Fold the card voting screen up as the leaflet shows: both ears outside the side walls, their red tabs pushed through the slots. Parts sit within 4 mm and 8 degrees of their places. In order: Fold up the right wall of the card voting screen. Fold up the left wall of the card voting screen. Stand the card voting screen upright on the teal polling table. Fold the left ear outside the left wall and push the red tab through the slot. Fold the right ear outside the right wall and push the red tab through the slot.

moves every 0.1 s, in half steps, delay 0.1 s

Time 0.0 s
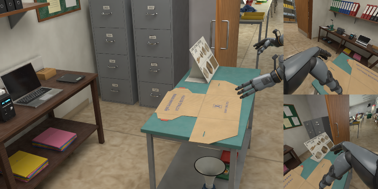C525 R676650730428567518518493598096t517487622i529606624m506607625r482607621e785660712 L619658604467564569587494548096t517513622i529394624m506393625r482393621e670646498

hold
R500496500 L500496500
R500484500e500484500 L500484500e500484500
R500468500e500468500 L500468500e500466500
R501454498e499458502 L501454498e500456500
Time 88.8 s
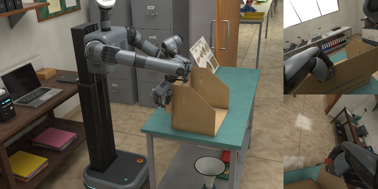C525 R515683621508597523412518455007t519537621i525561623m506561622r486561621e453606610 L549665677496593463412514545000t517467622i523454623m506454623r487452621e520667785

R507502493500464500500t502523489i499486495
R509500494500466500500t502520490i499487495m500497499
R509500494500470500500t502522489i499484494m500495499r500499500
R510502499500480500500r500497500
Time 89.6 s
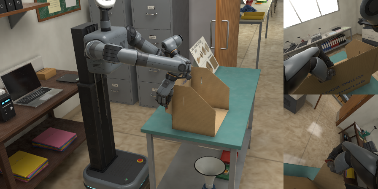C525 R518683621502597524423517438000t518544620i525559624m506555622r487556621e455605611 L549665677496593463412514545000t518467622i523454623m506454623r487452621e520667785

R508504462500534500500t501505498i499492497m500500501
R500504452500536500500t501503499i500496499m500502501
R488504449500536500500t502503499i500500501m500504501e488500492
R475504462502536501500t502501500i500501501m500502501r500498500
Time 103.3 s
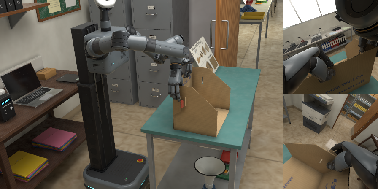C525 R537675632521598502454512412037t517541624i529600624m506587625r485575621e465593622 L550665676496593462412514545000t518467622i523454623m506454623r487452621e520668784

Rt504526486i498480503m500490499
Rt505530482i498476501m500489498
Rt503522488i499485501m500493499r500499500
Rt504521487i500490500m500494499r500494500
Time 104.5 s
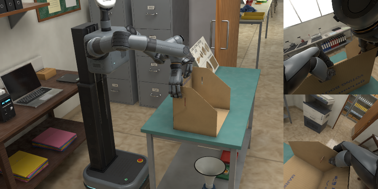C525 R539675634522598503455513411002t517556620i526574624m506574624r485576620e466593622 L550665676496592462412514545000t518467622i523454623m506454623r487452621e520668783

Ri500494499r500496500
Rt506526484i500494499r500496500
Ri500495499
Ri500495499
Ri500495499r500497500
Rt505523486i500495499m500490497
Rt502511495i500498500m500495499r500499500
R495504485t500499500i500501500m500501500r500501500
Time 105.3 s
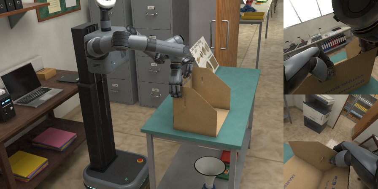C525 R538675634522598503455512411002t516555621i526574624m506573624r485573621e465593622 L550665676496592462412514545000t518467622i523454623m506454623r487452621e520668783

hold
Rt500500499i500503500m500503500r500503500
Rt500501498i500503500m500503500r500503500
R502506494t500501498i500504500m500505500r500505500 L504526501
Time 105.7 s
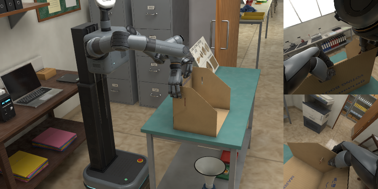C525 R538675633521598503455512412010t516549622i526576624m506575624r485576621e465593622 L550665676496593462412514545000t518467622i523454623m506454623r487452621e520668783

Rt500484499i501510500m500509500r499509500
Rt501477499i501508500
Rt501468499i500504500m500504500r500504500
Rt501481501i500499500m500499500r500499500
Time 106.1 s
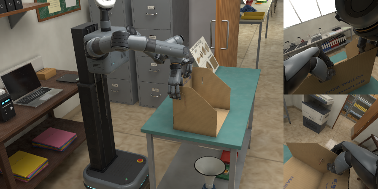C525 R537675632521598502454512412039t517529621i527584624m506584624r484584621e465593622 L550665676496593462412514545000t518467622i523454623m506454623r487452621e520668783

Rt500492502i500497500m500497500r500496500
R506500499i500496500m500496500r500496500 L504526501
R506472499i500495500m500495500r500495500
R503432499500498500500t500498500i500499500m500499500r500499500
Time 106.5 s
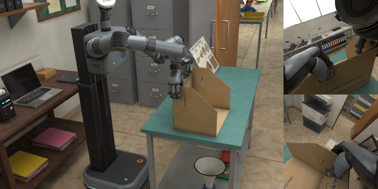C525 R538674632521598502454512412044t517520623i527581624m506580624r484580621e465593622 L550665676496593462412514545000t518467622i523454623m506454623r487452621e520668784

R501418498499492497500t500502500i499495500m500495500r500495500
R499428497498484496500i499490500m500491500r501490500
R498446496499474494500m500490500r501494500e460466488
R494460494498466492500t500503500i500496500m500496500r500495500 L506526499
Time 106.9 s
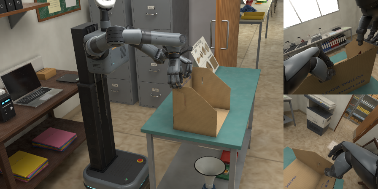C525 R537657632524597504465513407033t517522623i526571625m506571624r485571621e457584620 L550665676496593462412514545000t518467622i523454623m506454623r487452621e520668784

R494468494497464491500i500497500m500497500r500497500
R493470496497464491500t500503500 L504526501
R497474501497464491500t500504500i500497500
R501482506498464492500t500499500i500500501m500500501
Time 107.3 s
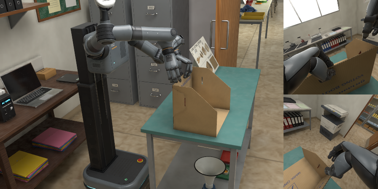C525 R535650632529595509493512401027t517525623i525568624m506568624r485569621e446581615 L550665676496593462412514545000t518467622i523454623m506454623r487452621e520667784

R503492514498464492500t500504500i500498500m500499500
R506504520497464491500t500499500i500501500m500501500
R508512527497464491500m500500499
R511514531498462492500t500499500i500501500
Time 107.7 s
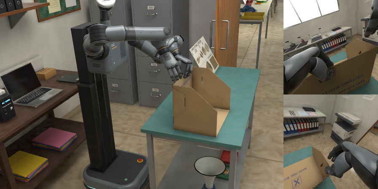C525 R535649637532593515520509402027t517525623i525568625m506569624r485568621e439582613 L550665676496593462412514545000t518467622i523454623m506454623r487452621e520667784

R510516533499462490500
R509516530498464489500
R509514530497464491500m500500501e484504495
R510512528498464492500e486504496
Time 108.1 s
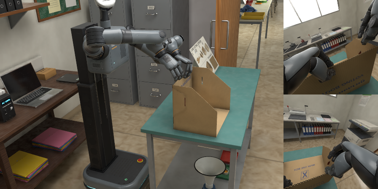C525 R536652644534591522547504412027t517525623i525569625m506569624r485568621e436583611 L550665676496593462412514545000t518467622i523454623m506454623r487452621e520667784

R512512529499464490500e486510493
R510512528499464490500e486510493
R511508527497464491500
R511508527497464491500
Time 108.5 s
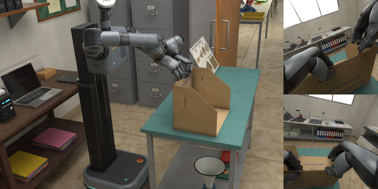C525 R538654651533590530569499428027t517525623i525569625m506569625r485568621e433585610 L550665676496593462412514545000t518467622i523454623m506454623r487452621e520668784

R511508527499464490500
R511510524499464490500
R510524518500474493500
R508546510499486497500i500499500m500498500r500499500
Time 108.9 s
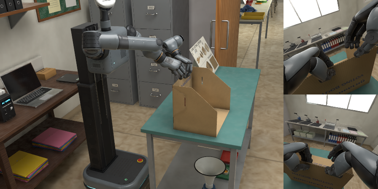C525 R539656656531588536584493447027t517525623i525569625m506569625r485568621e432588608 L550665676496593462412514545000t518467622i523454623m506454623r487452621e520667784

R507560504t500504500i500495500m500494500r500495500
R504564501
R503548499t500504500i499495500m500495500r500495500
R504524498t500504500i500496500r500497500
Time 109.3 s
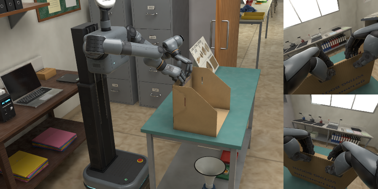C525 R539667657530588537586492449019t517528623i525564625m506563625r486564621e436591608 L550665676496593462412514545000t518467622i523454623m506454623r487452621e520667784

R504506498500500500500
Rt500504499i500497499m500498499r501494500
Rt500499500i500499500m500499500r500495500
Rt500503500i500495500m500495500r500495500
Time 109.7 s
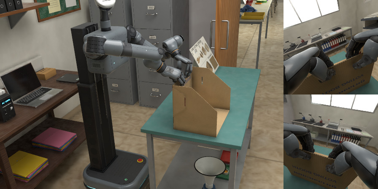C525 R539668657530588537586492449012t517532623i525560624m506561624r486558621e436592607 L550665676496593462412514545000t518467622i523454623m506454623r487452621e520667784

Rm500495500r500495500
Ri500495500m500494500r500495500
Rt500504501i499494500m500494500r500495500
Rt500504500m500495500r500499500
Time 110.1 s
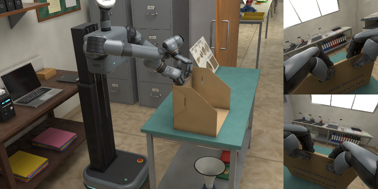C525 R539668657530588537586492449004t517535623i524555625m506555625r487554621e436592607 L550665676496593462412514545000t518467622i523454623m506454623r487452621e520667784

Rt500504500i500496500r500500499
Rt500504499m500500499
Rt501514495i499491496m500495497r500497499
Rt503527488i499483492m500491495r500496499
Rt505535481i498478488m500487493r500495498
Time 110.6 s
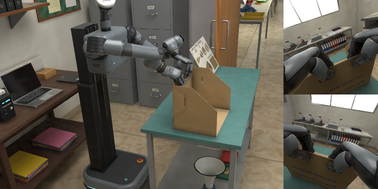C525 R539668657530588537586492449000t517539623i524552625m506553625r487554621e436592607 L550665676496593462412514545000t518467622i523454623m506454623r487452621e520668784

Rt505534482m500488494r500494498
R504510498i498479489
R504522498
R504524498e509504501
R504524498e509504501
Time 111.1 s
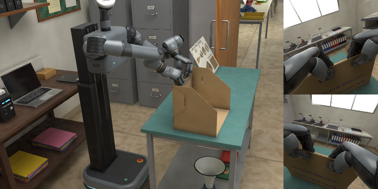C525 R539668657531588537586491449000t517539623i524552625m506552624r487553621e436593607 L550665676496593462412515545000t518467622i523454623m506454624r487452621e520667784

Re507506500
hold
Lt503472488i499517491
L506522499t501487496i499508497m500504498
L506516499t500501500i500499500m500499500
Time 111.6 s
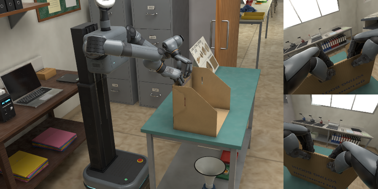C525 R539668657531588537586491449000t517539623i524552625m506552624r487553621e437592607 L550665676496593462412514545000t518466622i523453624m506453624r487452621e520667784

L506510499r500499500
L506502499t500502500i500496501m500499500r500498500
L506474499t500502500m500498500r500497500
L506440502t500503500i500496500m500496500r500495500e522478478
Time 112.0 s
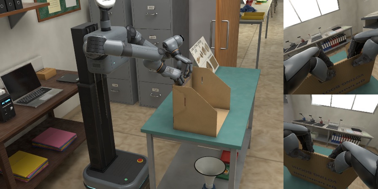C525 R539668657531588537586491449000t517539623i524552625m506552624r487553621e436592607 L550665676495593464412513545001t518469622i524452624m506451624r487451621e521667783

L511438509502490504500t499510501i502483499m500485500r499488500e523478477
L514462519503476509500i502481500m500484500r499484500e520474487
L520482525502466511500t499505501i501486499e526462505
L520490528504464512500t500499501i501493500e531450518
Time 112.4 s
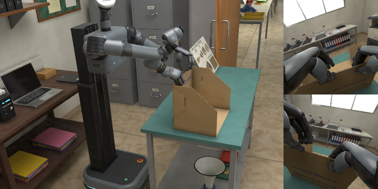C525 R539668657531588537586491449000t517539623i524552625m506552624r487553621e436592607 L552654679496593464406509534024t517478623i525438624m506437624r486437621e525662780

L521494530504464512500t500496501m500498501e532444521
L522494529504464512500t500495500e529442517
L522496529504466512500e526442515
L522496529504466512500e523442513
